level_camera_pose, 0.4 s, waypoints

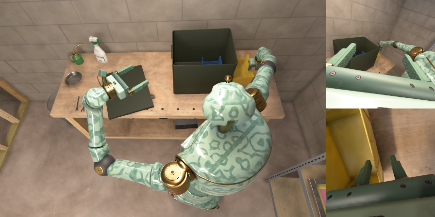R 612 1212 992, 2 98 21, 100 -2 -3, 44. L -151 657 530, 80 7 60, 61 -8 -79, 110. Camera 1327, -6 87 48, 100 6 0
R653803498502598521600498497044 L462664382580507560561492421110

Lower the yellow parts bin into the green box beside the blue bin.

R653803498502598521600498497004
